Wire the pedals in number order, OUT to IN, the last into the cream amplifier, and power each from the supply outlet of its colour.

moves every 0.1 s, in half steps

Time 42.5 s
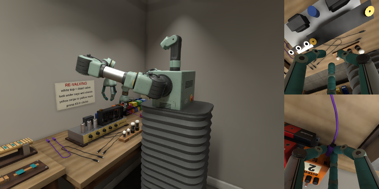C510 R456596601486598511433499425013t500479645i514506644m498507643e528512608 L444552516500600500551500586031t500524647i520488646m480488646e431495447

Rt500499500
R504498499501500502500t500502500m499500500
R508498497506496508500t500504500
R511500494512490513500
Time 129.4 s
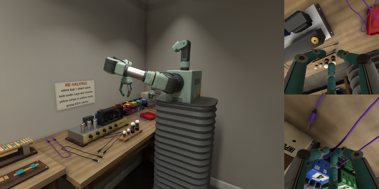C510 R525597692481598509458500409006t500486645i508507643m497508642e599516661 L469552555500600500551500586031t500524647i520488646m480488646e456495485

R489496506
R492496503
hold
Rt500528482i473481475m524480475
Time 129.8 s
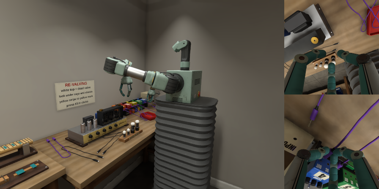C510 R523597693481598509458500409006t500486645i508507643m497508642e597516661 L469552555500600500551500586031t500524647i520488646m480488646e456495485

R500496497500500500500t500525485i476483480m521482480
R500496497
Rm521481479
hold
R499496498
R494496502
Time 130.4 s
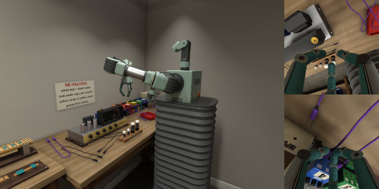C510 R523597693481598509458500409006t500486645i508507643m497508643e596516661 L469552555500600500551500586031t500524647i520488646m480488646e456495485

R486496505
R480496510
R475494514t500527483i474482477m522480477
R472492516t500530480i470480472m525478472
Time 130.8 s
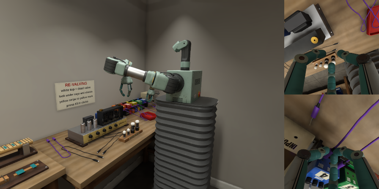C510 R521597694481598509458500409006t500486645i508507643m498508642e593517660 L470552555500600500551500586031t500524647i520488646m480488646e456495486

R477494512t500533477i467479467m528477467
Rt500534475i466478464m529476464
Rt500533475
hold
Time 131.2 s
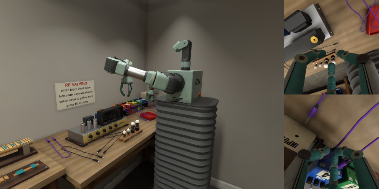C510 R520597695482598508457499410006t500487645i509508643m499509642e590518660 L470552554500600500551500586031t500524647i520488646m480488646e456495486

hold
R484494505
R485494504
R487492500
R486492498
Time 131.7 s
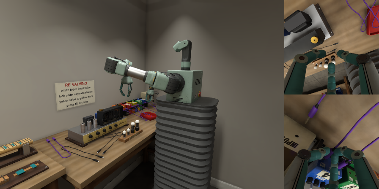C510 R520597695482598508457499410006t500487644i509508643m499509642e590518660 L470552554500600500551500586031t500524647i520488646m480488646e456495486

R480492500
R477492502
R477494502
R483496500
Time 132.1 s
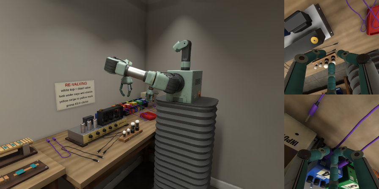C510 R519597696482598508457500410006t500487644i509508643m499509642e589518660 L470552555500600500551500586031t500524647i520488646m480488646e456495486

R489492498
hold
hold
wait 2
R482494503
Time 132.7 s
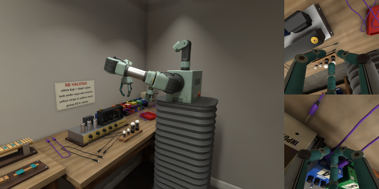C510 R519597696482598509457500410006t500487644i509508643m499509642e589517660 L470552555500600500551500586031t500524647i520488646m480488646e456495486

R478494507
R475494506
R478494504
R478494504
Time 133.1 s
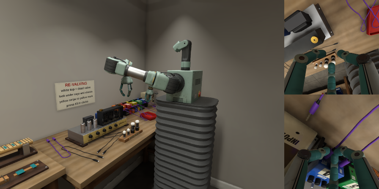C510 R518597696482598508457500410006t500487644i509508643m499509642e588518660 L470552554500600500551500586031t500524647i520488646m480488646e456495486

R480494503
R486494501
R494494499
R500494497
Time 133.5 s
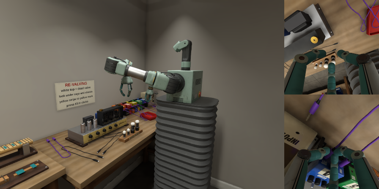C510 R518597696482598508457500410006t500487644i509508643m499509642e588518660 L470552555500600500551500586031t500524647i520488646m480488646e456495486

R505494494
R505494494
hold
hold
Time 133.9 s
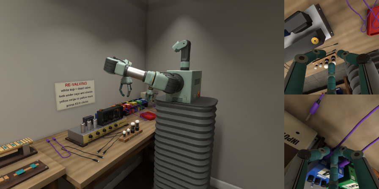C510 R518597696481598509458500409006t500487644i508508643m498509642e590518660 L469552555500600499551500586031t500524647i520488646m480488646e456495485

hold
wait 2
R502496496t500530479i469479469m528479469
R500496497t500516491i483487487m514488487
Rt500498500i503499501m493500501
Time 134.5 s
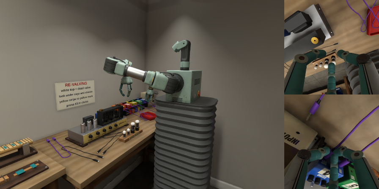C510 R518597696480598509458500409006t500487645i508508643m498509643e591517660 L469552555500600500551500586031t500524647i520488646m480488646e456495485

Rt500491502i511503504m485505504
Rt500491502i512504504
R500494497t500492501i513503503m485504504
R500490497i511503502m484505504
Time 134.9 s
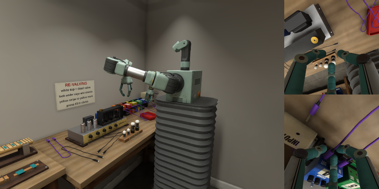C510 R519597696481598509458500409023t500478647i519511647m491512644e591518660 L470552555500600500551500586031t500524647i520488646m480488646e456495486

R499484496i507502501m483504504
R504474492i502501500m482504503
R509462488i499500499m482503503
R519444488500500500500i497499499m483502503
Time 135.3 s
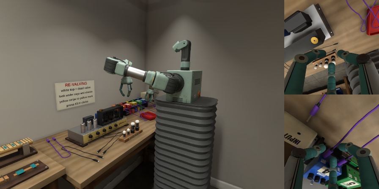C510 R520594695480598509458500409035t500476646i524513647m480515646e593516660 L470552555500600500551500586031t500524647i520488646m480488646e456495486

R529428488i497499499m489499501
R536410495499500498500m501497500
R539394506498498497500m507497499
R537388520498498494500i499500500m509498499
